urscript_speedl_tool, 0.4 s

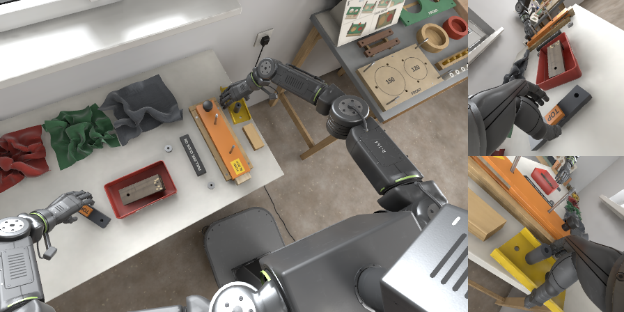R 134 848 459, -4 100 8, -92 0 -40, 81, tips 13 -11 103, 18 89 104, 3 89 106, -10 90 102, -24 88 86. L -342 822 45, 0 100 0, -60 0 -80, 48, tips 13 -9 104, 18 -69 105, 3 -70 105, -10 -70 102, -23 -72 92. Base. Camera 866, 14 95 27, 99 -15 0

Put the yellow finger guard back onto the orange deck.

speedl(in_tool([0.002, -0.002, 0.001, 0.00, 0.00, 0.00]), a=5) # right
rq_move(8) # right
set_thumb([0.000, 0.018, 0.000]) # right
set_index([-0.001, -0.014, 0.002]) # right
set_middle([0.000, -0.008, -0.002]) # right
set_ring([0.000, -0.008, 0.000]) # right
set_little([-0.002, -0.004, 0.001]) # right
speedl(in_tool([0.000, 0.000, 0.000, 0.00, 0.00, 0.00]), a=5) # left
rq_move(102) # left
set_thumb([0.000, 0.000, 0.000]) # left
set_index([0.000, 0.000, 0.000]) # left
set_middle([0.000, 0.000, 0.000]) # left
set_ring([0.000, 0.000, 0.000]) # left
set_little([0.000, 0.000, 0.000]) # left
set_base([0.000, 0.000, 0.000])
